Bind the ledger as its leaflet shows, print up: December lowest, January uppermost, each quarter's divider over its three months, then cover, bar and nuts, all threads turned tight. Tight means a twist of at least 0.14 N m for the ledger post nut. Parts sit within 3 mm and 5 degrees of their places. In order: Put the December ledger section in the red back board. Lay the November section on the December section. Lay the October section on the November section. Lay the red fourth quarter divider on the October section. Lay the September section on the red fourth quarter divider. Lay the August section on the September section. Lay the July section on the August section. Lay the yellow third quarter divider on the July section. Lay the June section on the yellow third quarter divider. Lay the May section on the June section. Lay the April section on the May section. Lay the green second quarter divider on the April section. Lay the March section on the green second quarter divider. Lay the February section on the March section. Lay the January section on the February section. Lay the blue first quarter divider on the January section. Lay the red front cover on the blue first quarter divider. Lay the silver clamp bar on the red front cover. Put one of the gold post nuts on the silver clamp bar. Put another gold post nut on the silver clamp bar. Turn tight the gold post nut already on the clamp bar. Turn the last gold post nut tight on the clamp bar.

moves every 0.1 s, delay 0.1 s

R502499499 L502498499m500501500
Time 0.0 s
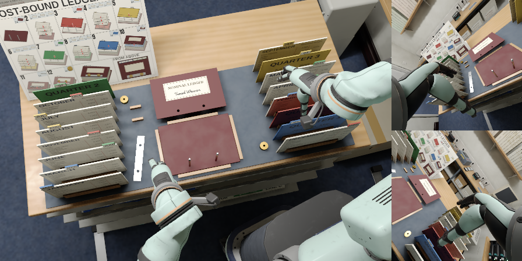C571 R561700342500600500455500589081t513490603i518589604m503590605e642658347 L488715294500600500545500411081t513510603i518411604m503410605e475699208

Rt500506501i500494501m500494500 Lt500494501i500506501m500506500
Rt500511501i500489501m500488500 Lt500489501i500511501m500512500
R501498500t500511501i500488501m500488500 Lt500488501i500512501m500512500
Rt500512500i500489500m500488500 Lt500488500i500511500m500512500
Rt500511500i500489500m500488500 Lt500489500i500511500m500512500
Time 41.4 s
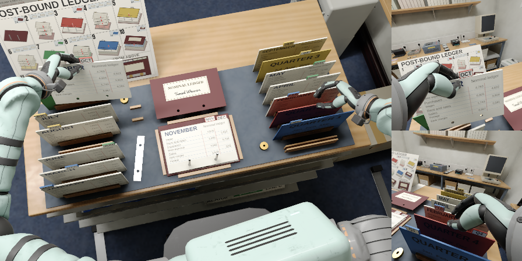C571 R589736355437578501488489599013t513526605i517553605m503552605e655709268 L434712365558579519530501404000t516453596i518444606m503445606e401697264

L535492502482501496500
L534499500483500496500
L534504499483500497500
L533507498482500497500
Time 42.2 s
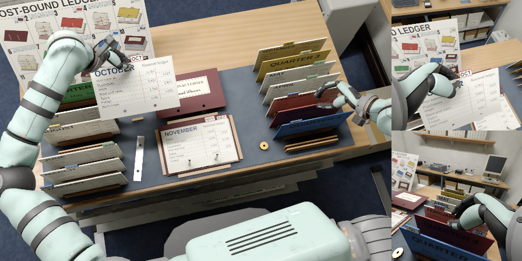C571 R589736355437578501488489599013t513526605i517553605m503552605e655709268 L465714365567570477527448419000t516453596i518443606m503446606e414687288

L535519491483500497500
L536523489483500497500
L537527486483500497500
L535531483486500498500
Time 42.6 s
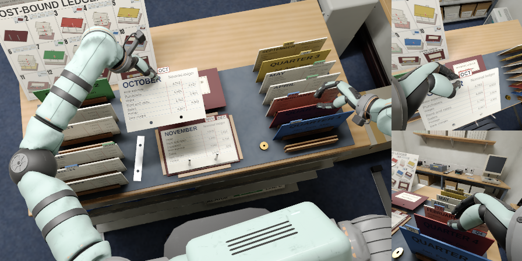C571 R589736355437578501488489599013t513526605i517553605m503552605e655709268 L482723362571558460523427435000t516453596i518443606m503446606e423689296

L531533481488500498500
L528532480490500498500
L524529482492500499500
L519523485493500499500
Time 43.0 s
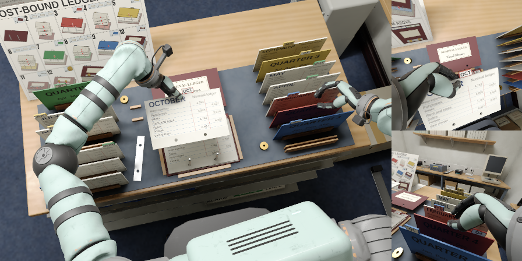C571 R589736355437578501488489599013t513526605i517553605m503552605e655709267 L497738354573546449520415451000t516453596i518443606m503446606e431697300

L514516489495500499500
L507508493
hold
hold
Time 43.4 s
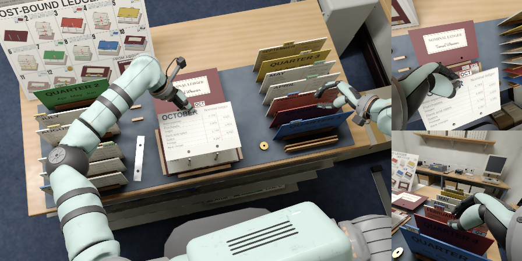C571 R589736355437578501488489599013t513526605i517553605m503552605e655709268 L504746349573542446519411458000t517453596i518443606m503446606e435701300

hold
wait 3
L498499499
hold
hold
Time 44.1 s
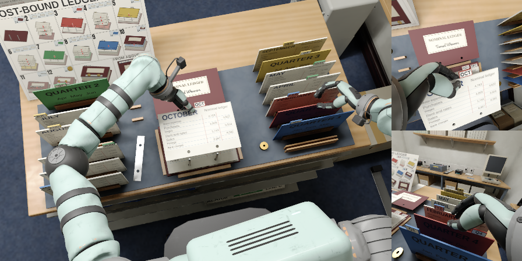C571 R589736355437578501488489599013t513526605i517553605m503552605e655709268 L503746350573542446519411458000t517453596i518443606m503446606e435701300

hold
L500502495
L501507491
L500507492
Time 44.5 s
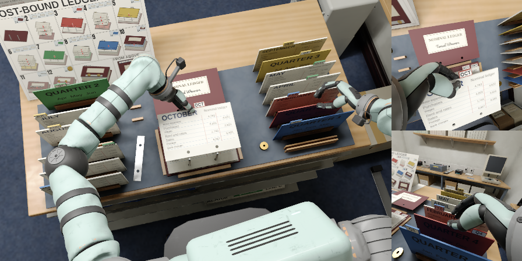C571 R589736355437578501488489599013t513526605i517553605m503552605e655709268 L503746349573542446519412458000t517453596i518443606m503446606e434702300

L500504494
L500503497
L499504498
L499504498
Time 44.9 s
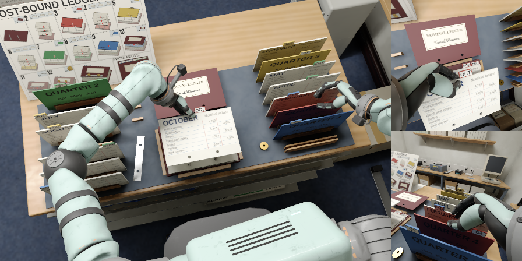C571 R589736355437578501488489599013t513526605i517553605m503552605e655709268 L504749347573542446519412458000t517453596i518443606m503446606e434704298

L499504499
L499504499
R499500499 L499504498
R499507499 L499505498
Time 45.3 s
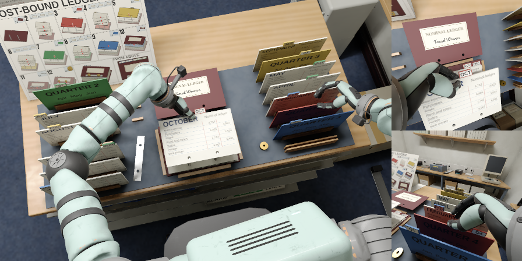C571 R589736355437578501488489599013t513526605i517553605m503552605e655709268 L504752347573542446519411458000t517453596i518443606m503446606e434705298

R499514498 L499506499500499499500
R499514498 L499512499501499498500
R499512498 L499519498502500498500e505517494
R500509497 L499520498504500500500
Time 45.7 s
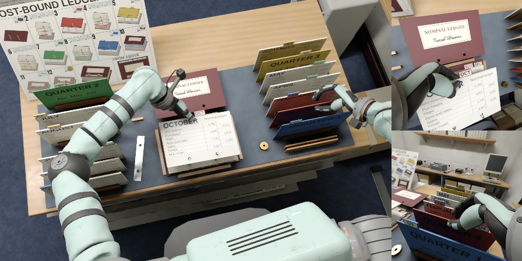C571 R589742355437578501488489599013t513526605i517553605m503552605e654712267 L504756347574541447518411457000t517453596i517443606m503447606e434708297

R500507496 L499518498505500501500
R499505496 L500514498505500501500
R499503497 L500508498504500500500
L499503498503500500500
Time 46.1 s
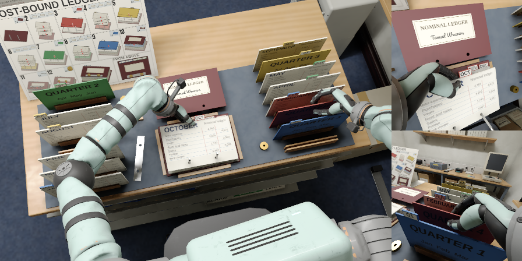C571 R589746354437578501488489599013t513526605i517553605m503552605e653714265 L504765346574545449519414452000t517453596i517443607m503447606e436714294

hold
hold
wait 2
Rt500508499
Rt502517494
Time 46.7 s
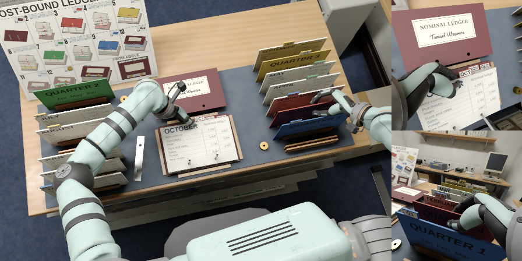C571 R589747354437578501488489599013t513527605i517553605m503552605e653715265 L504766346574546450519416450000t517453596i517443606m503447606e435714294

Rt502516494
Rt503516493
Rt503515491
Rt503514491i501498500m500498500
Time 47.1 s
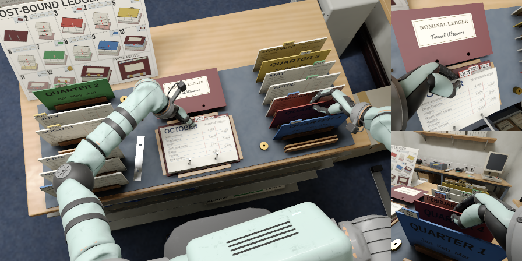C571 R589747354437578501488489599000t515542600i517554605m503554605e653715265 L504766346574546450519416450000t517453596i517443606m503447606e435714294

Rt503514490i501496500m500496500
R499498499t503514490i501496500
Ri500495499m500494499
Rt503513491i499493498m500493498
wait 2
Lt499509502m501501499
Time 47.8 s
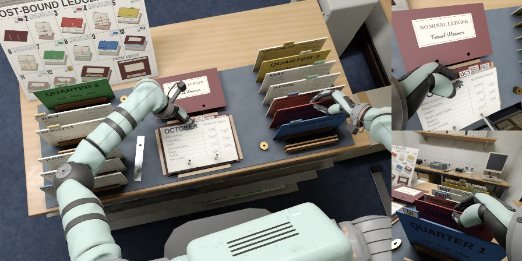C571 R589747354437578501488489599000t516545598i518555606m503554607e653715265 L504766346574546450519416450000t517453596i517443606m503447606e435714294

Lt499510504m501502499
Lt498512504m501502498
Lt498512504m500501499
Lt498512503i500503499
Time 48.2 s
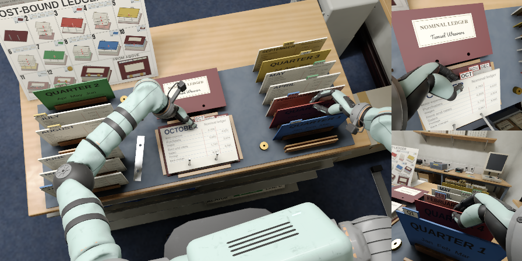C571 R589747354437578501488489599000t516545598i518555606m503554607e653715265 L504766346574546450519416450002t516463599i517448606m504449605e435714294

Lt499504501m499499501
Lt500498499
Lt501495498
hold
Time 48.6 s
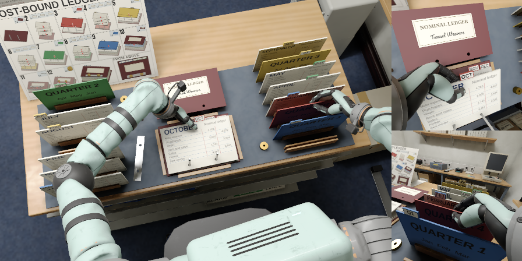C571 R589747354437578501488489599000t516545598i518555606m503554607e653715265 L504766346574546450519416450007t515469601i517450605m503448605e435714294

hold
R499495498501500500500 L499500501502500504500t498508504i500499500
R499492496502500500500 L497500503506500508500t498505503i500502499m500501499
R500488496504500501500 L494497506509500511500t499497501i500506498m500503499
R498483497506500501500 L492494509510500514500t501489497i500509497m500505498
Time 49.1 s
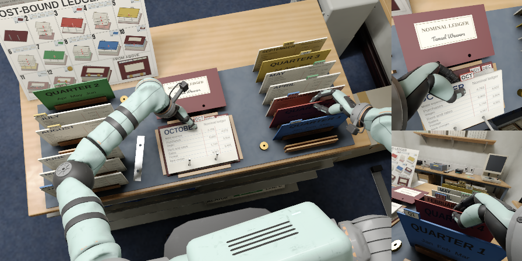C571 R589745354437578502488487598000t516546598i518555606m503554607e653714264 L503767347571552452524419446011t514472603i517450605m503448605e435713294

R490475498506500501500 L489494512510500515500t501490497
R481471500e501497511 L487494514510500513500t499506502i500493502m500497501
R468473503494499499500e500492531 L486487508510500509500
R457476506486499498500m501499498e498485551 L484478501510500504500i500493502
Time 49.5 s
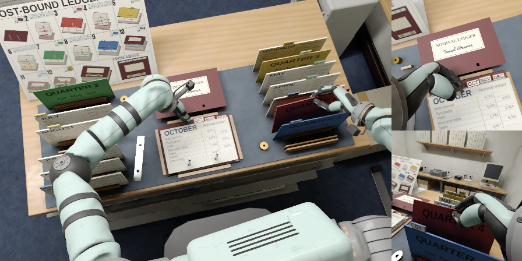C571 R585736353436577508488480597000t516547597i518556606m503553606e654714264 L498765353557572462540435436000t514466602i518455603m503452603e435708297

R453476507484500497500e494480559 L476468503506500498500
R454475507483500497500e488478562 L468462508501500495500
R456473507483500496500t501510493m501495498e481477562 L465459511497501493500
R457474507483500496500m500492497e473479561 L464459512494501492500
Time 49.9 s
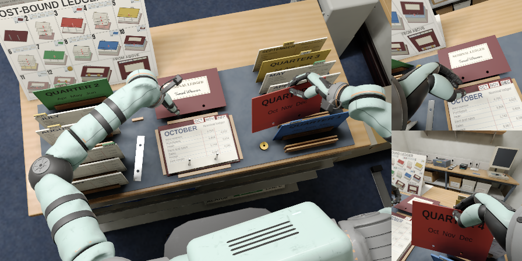C571 R566726356439579489487504599000t517548596i518556606m504555606e650706289 L488753356557576469540441430013t513473604i518448605m503448605e425701294

R456473508483500497500t500509494e467480558 L464459513494501491500
R457474508483500497500e461480554 L463462511495501491500
R458476507483500497500 L459465507500502493500
R458479506483500497500 L455470502505502495500
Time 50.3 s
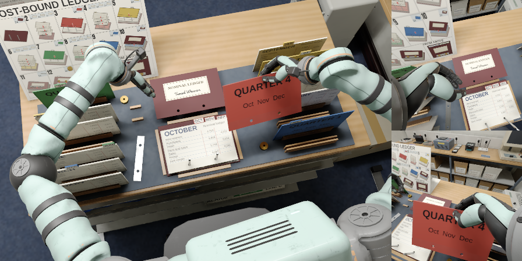C571 R547716359444577468489531595000t516548596i518556606m503554606e636697314 L472735361566565462531431435013t513473604i518448605m503448605e420692293

R459486503484500496500 L453476495510501497500
R461493501484500496500 L453483489514501499500
R463503499484500497500 L458489486517501501500
R467513496484500497500 L463495485518501503500
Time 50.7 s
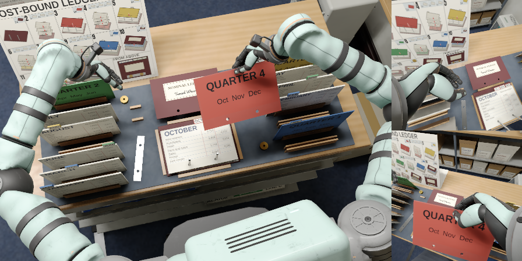C571 R528710360449569449491555583000t516548596i518556606m503554606e617688329 L452725360568567470526440424013t513473604i518448605m503448605e409689282

R471525493484501497500 L468499484518500503500
R475535491485501497500e468519506 L471501484518500503500
R480541488486500497500e472524502 L473502483519500504500
R483543487487500497500e476525499 L474503483519500503500
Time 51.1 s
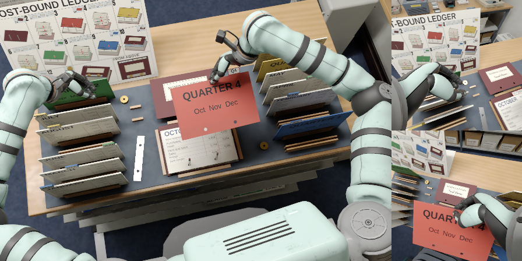C571 R515721357453557433496575566000t516548596i518556606m503554606e601692334 L436725354564576491528465411013t513473604i518448605m503448605e400692264

R485542487489501497500 L474505482518500503500
R487538488491501497500 L474506481518500503500
R490529491493501498500 L477509481518500503500e498516463
R494521493494500498500 L481514481516500503500
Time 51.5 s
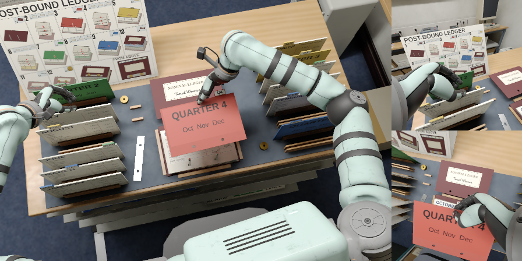C571 R507740351456546423500586551000t516548596i518556606m503554606e591702333 L424727347559579513529494405013t513473604i518448605m503448605e395695245

R498511496497500499500 L493519483510500501500
L506521487504500500500
L508513493
hold
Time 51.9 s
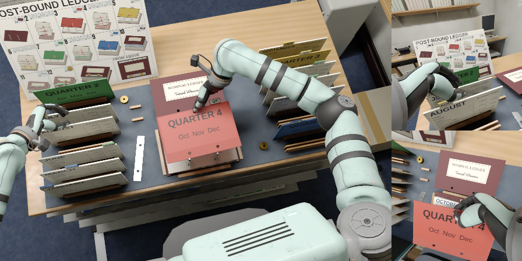C571 R505746349456542421502589547000t516548596i518556606m503554606e588705332 L419735340557578526529511405013t513473604i518448605m503448605e396702233

hold
hold
hold
hold
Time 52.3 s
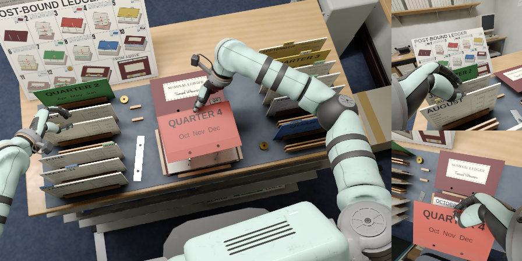C571 R505746350456543421502588547000t516548596i518556606m503554606e588705332 L420736340557578526529511405013t513473604i518448605m503448605e396703232

R502498499 L502498499
R503499500 L503498499
R503499500 L503498499
hold
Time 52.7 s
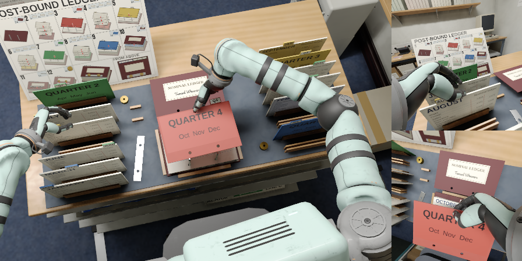C571 R505746350456543421502588547000t516548596i518556606m503554606e588705332 L420736340557578526529511405013t513473604i518448605m503448605e396703232

hold
R502502495500502500500
R503506491500503500500
R503506492500503500500
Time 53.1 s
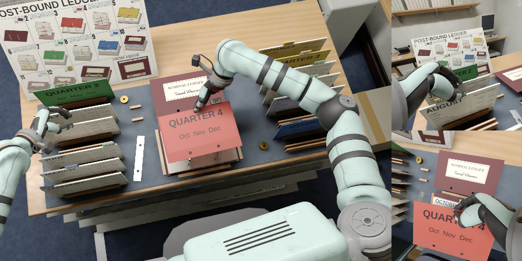C571 R506746349455543422502588547000t516548596i518556606m503554606e589705332 L421736340557578526529511405013t513473604i518448605m503448605e396703232

R502504495
R502503497500501500500
R501503498
R501504499
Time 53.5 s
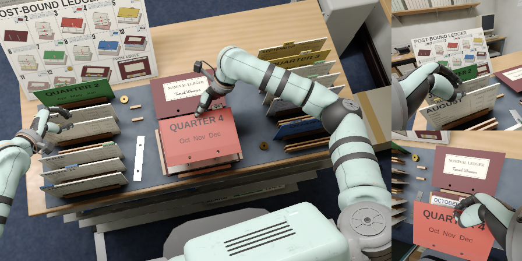C571 R506749347453543423504588547000t516548596i518556606m503554606e591707331 L421736340557578526529511405013t513473604i518448605m503448605e396703232

R501504499
R501504499
R502504499
R502504499
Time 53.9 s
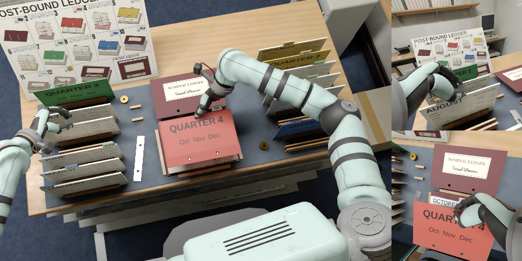C571 R506752347453543423504588547000t516548596i518556606m503554606e591709331 L421736340557578526529511405013t513473604i518448605m503448605e396703232

R501506499500500499500
R500512499501500499500
R501517499502500499500
R501519499503500499500
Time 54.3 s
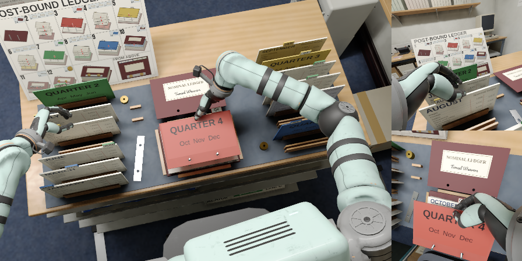C571 R506756347453544423505588547000t516548596i518556606m503554606e590710330 L421736340557578526529511405013t513473604i518448605m503448605e396703232

R501518498504500500500
R502513498504501501500
R502508498503501501500
R502504499502500501500
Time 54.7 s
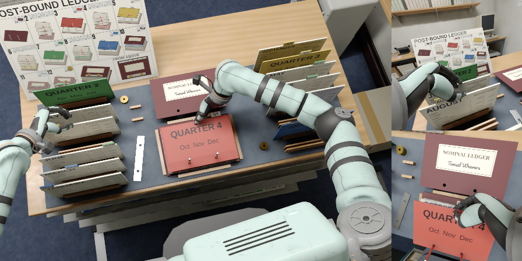C571 R506764347453547426505586551000t516548596i518556606m503554606e590714328 L421736340557578526529511405013t513473604i518448605m503448605e396703232

R501500499
hold
Rt501509494m500498500
Rt499493502i500501499m500497499
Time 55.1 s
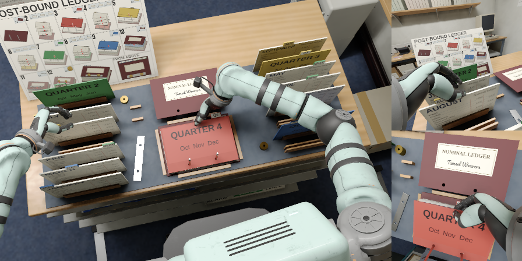C571 R506765347453548426504585553000t516548596i518556606m503554606e590715327 L421736340557578526529511405013t513473604i518448605m503448605e396703232

Rt500491503m500495499
Rt500490503m500493498
Rt500489503m500493498
Rt499489503
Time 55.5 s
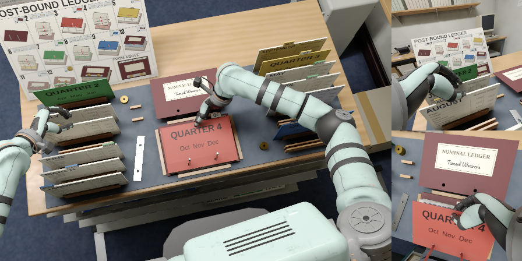C571 R506765347453548426504585553001t516541598i518557605m503551605e590715327 L421736340557578526529511405013t513473604i518448605m503448605e396703232

Rt498489503m501499499
Rt499498500m501503500
Rt499503499m501505501
Rt500505498m500506501
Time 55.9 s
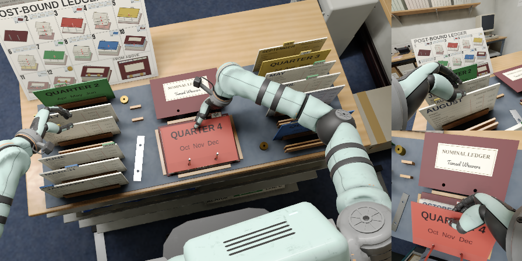C571 R506765347453548426504585553011t515530601i518557605m504549604e590715327 L421736340557578526529511405013t513473604i518448605m503448605e396703232

Rt500504499m499507501
Rm498505501
Rm498501501
Rm498497501
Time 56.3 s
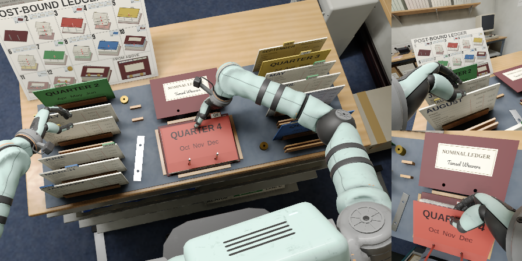C571 R506765347453548426504585553009t515535600i518557605m503556605e590715327 L421736340557578526529511405013t513473604i518448605m503448605e396703232

R501499499501500499500t498492504i500497500m501497500
R501500500504500497500t498491505i500495500
R501500501508500495500t498491504i500499500m501497499
R502500503512500493500t500501500i499498499m500497499
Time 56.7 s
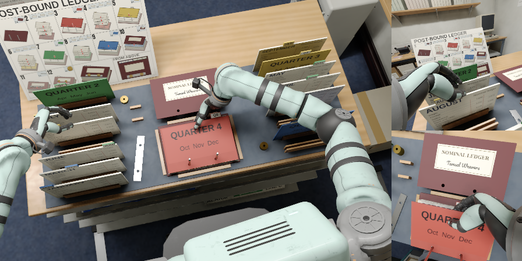C571 R506766347454553429507582557013t513528604i518554605m504553606e590715328 L421736340557578526529511405013t513473604i518448605m503448605e396703232

R502500506513500491500t499500500i500498500m500500499
R502498508513500491500i500498500m500501500
R503496509512500493500
R508489507511500497500
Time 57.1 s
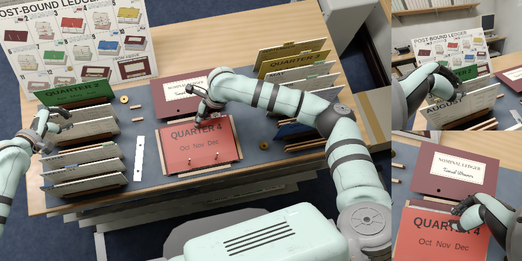C571 R507767351462571441516568572013t513527604i518553605m503553605e589711330 L421736340557578526529511405013t513473604i518448605m503448605e396703232

R514480504510500500500
R523472509510499504500
R530467515509497506500e535491497
R533465518508496507500
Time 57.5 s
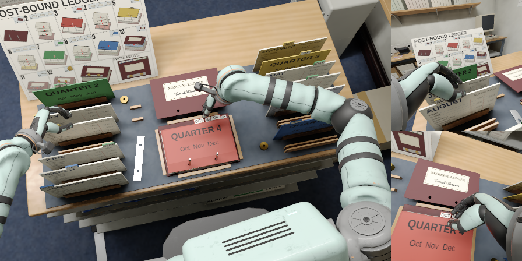C571 R514757356460579453514556582013t512527604i518553605m503553605e597707331 L421736340557578526529511405013t513473604i518448605m503448605e396703232

R533466521506496507500
R533467522505496507500
R533468522505496508500
R534470522506496508500
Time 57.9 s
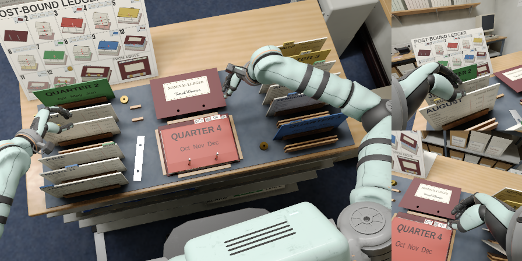C571 R528743366454578458503549587013t512527604i518553605m503553605e612702328 L421736340557578526529511405013t513473604i518448605m503448605e396703232

R536471523507496507500
R537474524508496507500
R538477525509497507500
R539483526511498506500
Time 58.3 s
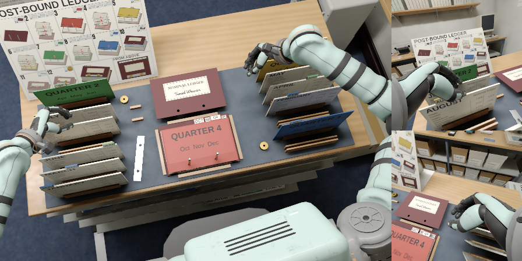C571 R544731377448577464493538592013t512527604i518553605m503553605e624698323 L421736340557578526529511405013t513473604i518448605m503448605e396703232

R540487527513498505500
R540492527515499504500
R540497527517500504500
R540501526517500504500
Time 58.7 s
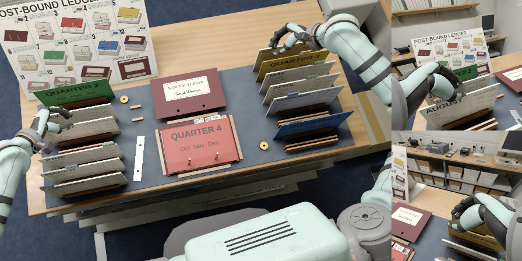C571 R561726391442579479488517598013t512527604i518553605m503553605e631698318 L421736340557578526529511405013t513473604i518448605m503448605e396703232

R541505525517500503500
R540511523515500502500
R537515519512500502500
R529518512507501502500
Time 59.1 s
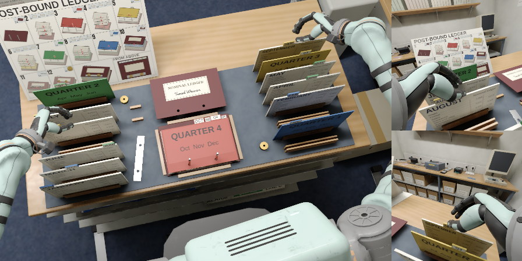C571 R578730403438579497487494599013t512527604i518553605m503553605e634704313 L421736340557578526529511405013t513473604i518448605m503448605e396703232

R519520505
R509520501501500500500
R502519499
R500515498
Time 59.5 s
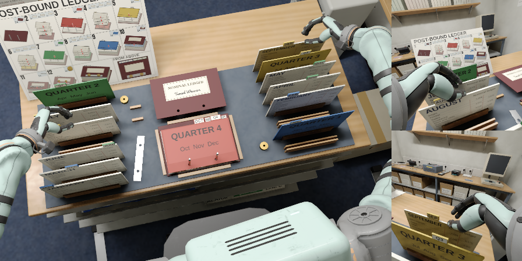C571 R586739406437578501487489599013t512527604i518553605m503553605e632710311 L421736340557578526529511405013t513473604i518448605m503448605e396703233

R500512497
R501510497
R500507497
R500505497
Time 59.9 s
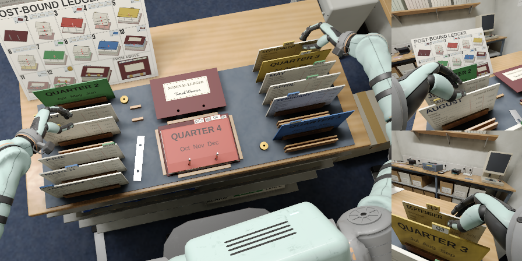C571 R586745405437578501487489599013t512527604i518553605m503553605e631713310 L421736340557578526529511405013t513473604i518448605m503448605e396703233

R500503497
hold
R501499498
hold
hold
